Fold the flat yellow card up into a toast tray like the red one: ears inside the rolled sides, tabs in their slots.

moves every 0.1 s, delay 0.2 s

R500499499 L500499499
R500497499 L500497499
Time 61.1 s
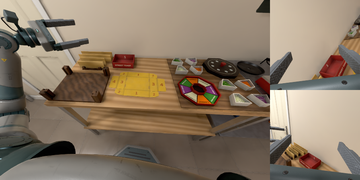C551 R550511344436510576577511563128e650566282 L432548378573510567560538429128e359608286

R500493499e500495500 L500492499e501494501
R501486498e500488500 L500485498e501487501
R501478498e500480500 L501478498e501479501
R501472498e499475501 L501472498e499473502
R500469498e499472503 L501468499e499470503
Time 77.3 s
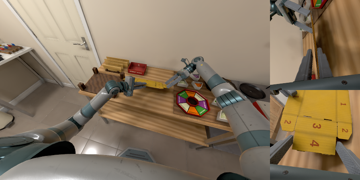C551 R565645373427564477522554581118e618600303 L520635365577543548486584448014e407646290

L500499499500499500486
hold
L500499499
R499499499500501500500 L499499500500500500500
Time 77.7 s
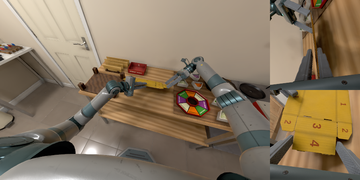C551 R565645373427564477522554581118e618600303 L521635365577543548486584447001e407647290

hold
hold
L500499499
hold
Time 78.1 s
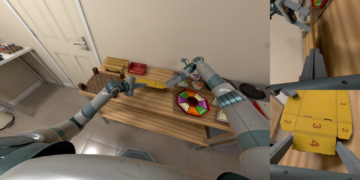C551 R565646373427564477522554581118e618600303 L520635365577543548486584447001e407646291

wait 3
L500499499
hold
hold
R501494499500500500510 L499507495489500503500
R502489500 L498515491478500506500
R498483502 L498520491469500509500
R491481506502500499500 L498522492466500510500
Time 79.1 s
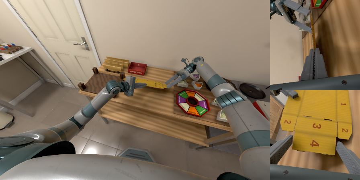C551 R565645373427564477522555581128e618599303 L521636364576547545485580442001e408645293

R480483513506500498500 L497520494464501508500
R471489519511500498500 L496517496464501507500e520481533
R463498523515500497500 L496514498463501505500e522482531
R460506525516501497500 L498513500464502505500e525482531
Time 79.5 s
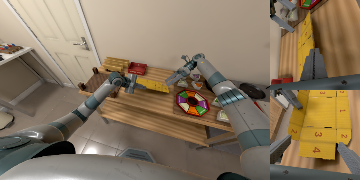C551 R561639376428566479523551583128e617597305 L520644362571567522478550416001e413639305

R459514525517501497500 L498512502464502504500e527481531
R461521524516501498500 L499511503464503504500
R466526520514501498500 L500509504464503505500
R471529516511501499500 L501508504464503505500
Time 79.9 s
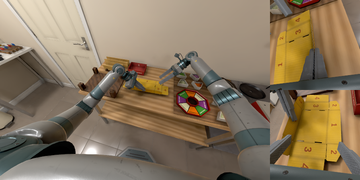C551 R548642385430571492525534591128e612600306 L519648363567574490474510404001e422633315

R480529511 L501506504465504505500
R486526507 L501504504467504504500e533462534
R492518503 L500501504477503503500e522467527
L499499502488501502500
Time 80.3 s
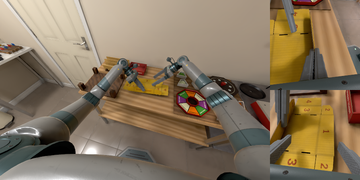C551 R540651390431572501525524594128e608604307 L519651364562567461471473408001e431626322

R498502498501500499500
hold
hold
R500499499500500500500
